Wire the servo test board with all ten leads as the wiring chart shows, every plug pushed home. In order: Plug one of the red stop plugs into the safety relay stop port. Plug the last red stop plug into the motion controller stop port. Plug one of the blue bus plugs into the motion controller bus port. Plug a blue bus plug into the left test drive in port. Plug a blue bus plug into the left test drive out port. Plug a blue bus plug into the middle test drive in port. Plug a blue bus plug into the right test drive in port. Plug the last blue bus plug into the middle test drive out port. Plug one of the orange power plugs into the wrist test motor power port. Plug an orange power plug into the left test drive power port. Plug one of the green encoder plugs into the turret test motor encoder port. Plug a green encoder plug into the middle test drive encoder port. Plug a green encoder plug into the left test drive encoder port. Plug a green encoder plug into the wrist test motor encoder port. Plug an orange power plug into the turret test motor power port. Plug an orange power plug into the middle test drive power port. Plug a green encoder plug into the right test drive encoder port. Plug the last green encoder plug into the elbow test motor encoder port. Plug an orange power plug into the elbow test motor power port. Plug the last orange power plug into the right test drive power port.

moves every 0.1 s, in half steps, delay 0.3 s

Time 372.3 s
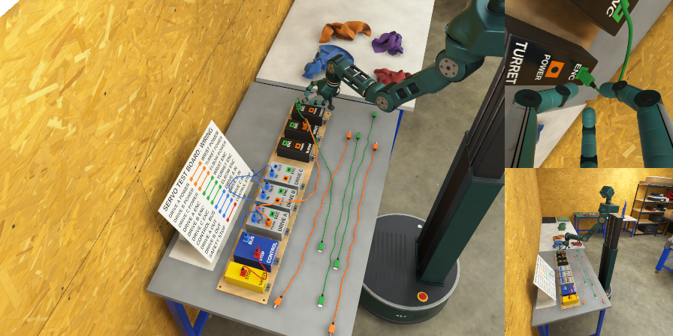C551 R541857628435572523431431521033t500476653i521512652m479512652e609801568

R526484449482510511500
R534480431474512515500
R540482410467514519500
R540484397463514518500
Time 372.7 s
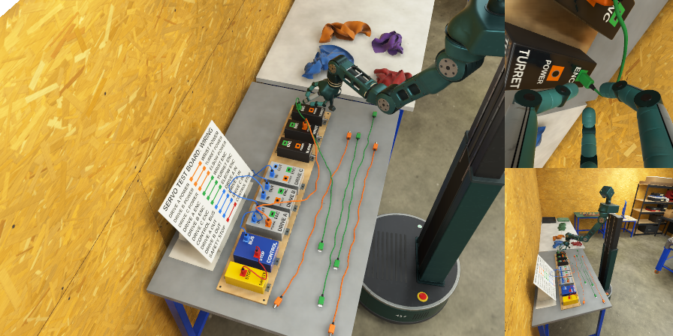C551 R542856625434571522433430525033t500476653i521512652m479512652e611803566

R532492388464514516500
R520498385462514514500
R509508381461514511500
R502512384460514507500
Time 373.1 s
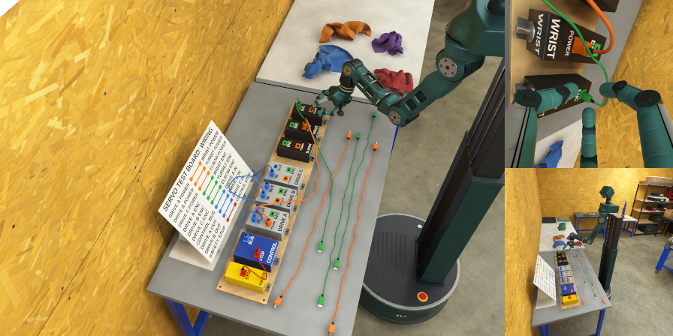C551 R550852607428567514445431546033t500476653i521512652m479512652e621810555

R496518382460512500500
R491520384459512498500
R487522385458512493500
R484522387459512492500
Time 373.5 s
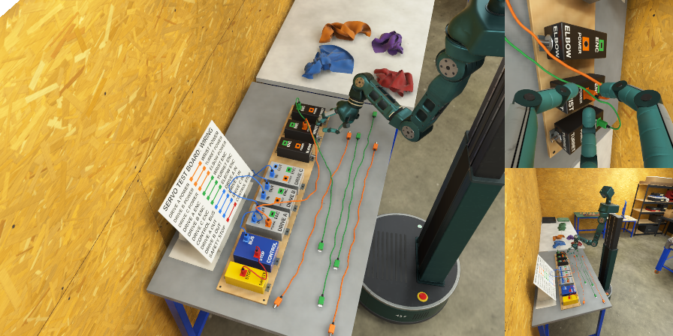C551 R553853582424565505456443570033t500476653i521512652m479512652e631815542

R483522386458512487500
R483522386458512485500
R480522387459512483500
R481522385458512481500
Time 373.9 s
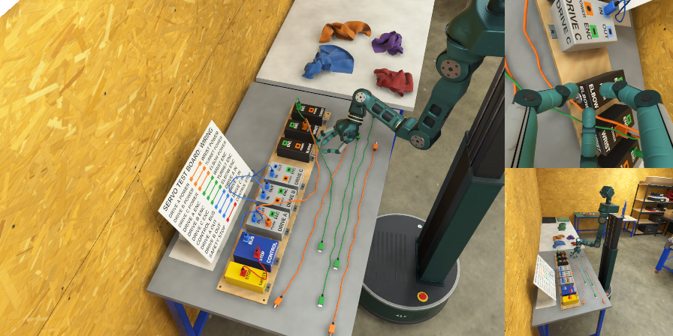C551 R551857557427568492461469587033t500476653i521512652m479512652e636816534

R479522385459514477500
R479522385460514475500
R478520387462514474500
R480520387463514472500
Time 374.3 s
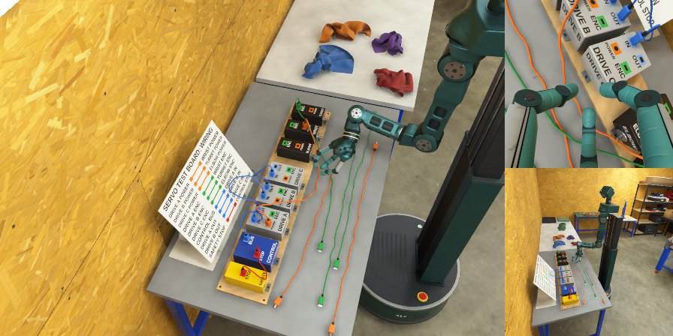C551 R547863530436573476470505595033t500476653i521512652m479512652e638816532

R482518396466514473500
R483514411472512475500
R487510433479508481500
R490506457487506488500
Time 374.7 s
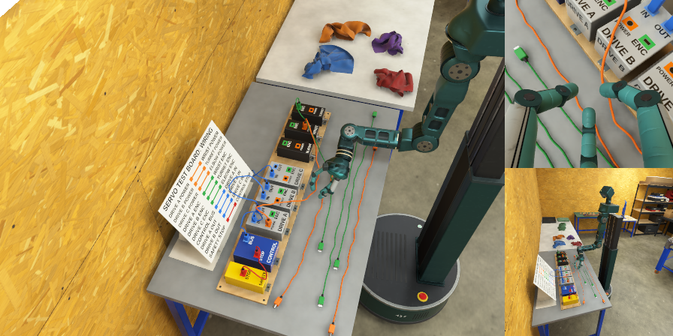C551 R544867508447577464482531593033t500476653i521512652m479512652e635816532

R496504480494504494500
hold
hold
hold
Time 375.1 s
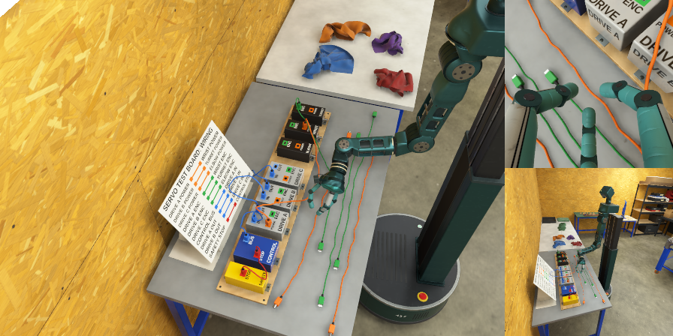C551 R542869493456578455495547588033t500476653i521512652m479512652e630816531

hold
R498502499
R498510499e498510499
R500520500e500522500
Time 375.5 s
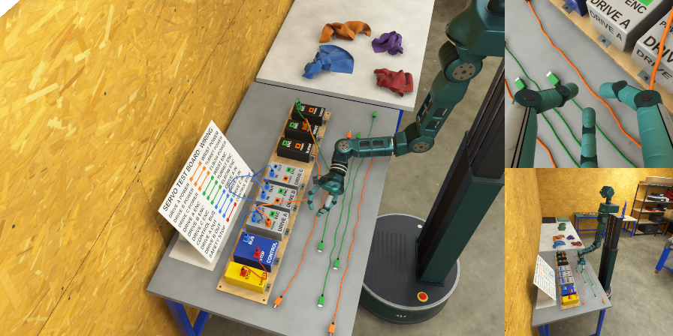C551 R542869492456578455496548587033t500476653i521512652m479512652e630816531

R500526500e500528500
R500520500e500522500
hold
hold
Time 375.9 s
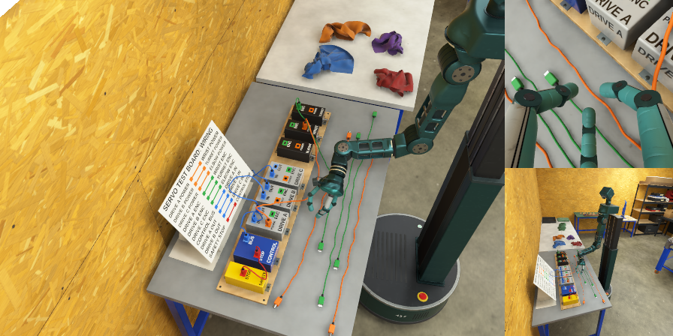C551 R542872492456578455496548588033t500476653i521512652m479512652e629818531

hold
hold
hold
R500492494495500496500
R500482485488500492500
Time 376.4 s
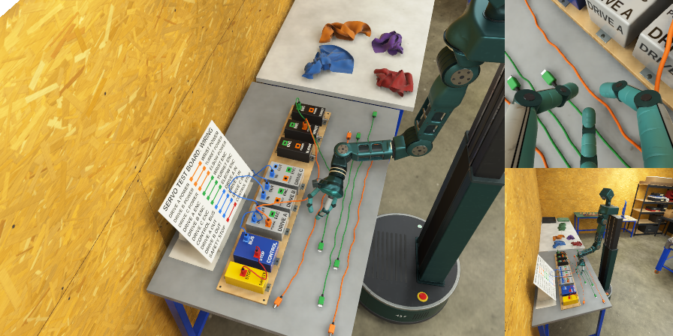C551 R542874492456578455495548588033t500476653i521512652m479512652e630821531

R502476471480500483500
R505480457474500475500
R508496448469502470500
R509514444470504468500
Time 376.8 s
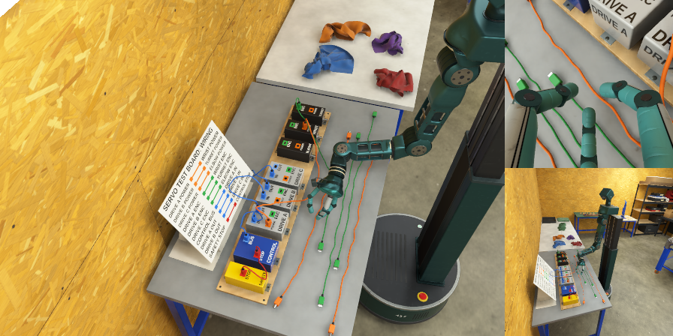C551 R542872490460577450498553585033t500476653i521512652m479512652e629820531

R511530449475504473500
R512538462483504480500
R509534478491502487500
R505524489498502493500
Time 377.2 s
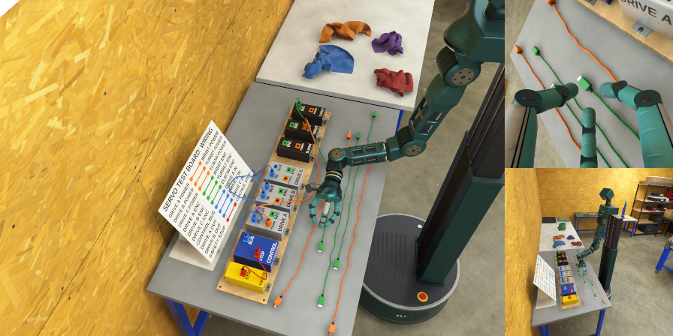C551 R544872478475572435513568572033t500476653i521512652m479512652e623819530

R502512494
hold
hold
hold
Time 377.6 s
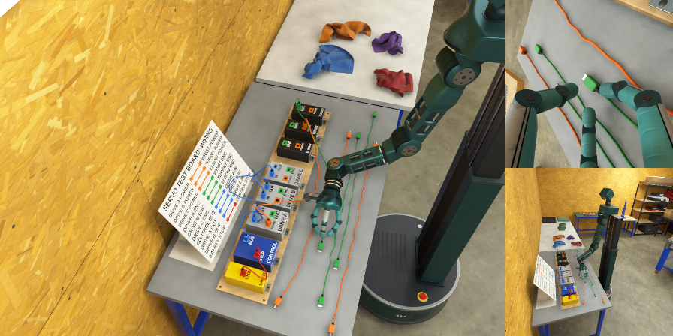C551 R546878474480570432520571567033t500476653i521512652m479512652e619818529

R499504496
R495508488500498500500
R492514479
R490520472500498500500
R491522474
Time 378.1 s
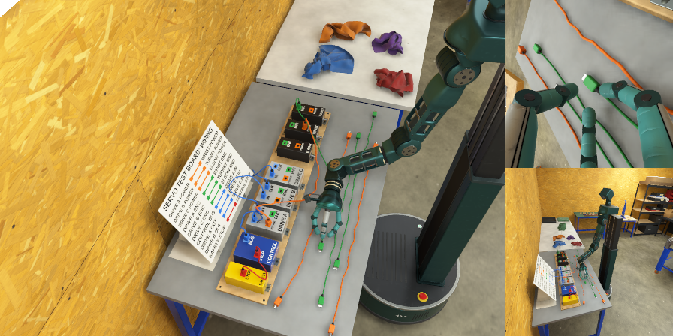C551 R546879473480571432520571568033t500476653i521512652m479512652e618818529

R494520479
R498518487
R498512493t500503500i498499500m502499500
R499506498t500505500i496498500m504498500
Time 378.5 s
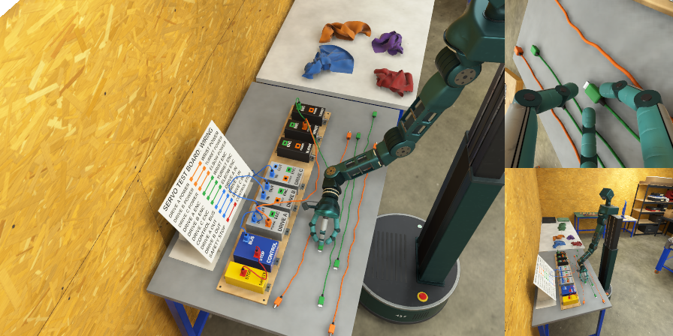C551 R544883468481571432519571568033t500476653i521512652m479512652e612816527

R500504500t500505500i496498500
R500506500t500501500i499500500m501500500
R500506500t500505498i494496497m506496497
Rt500511495i487492493m513492493
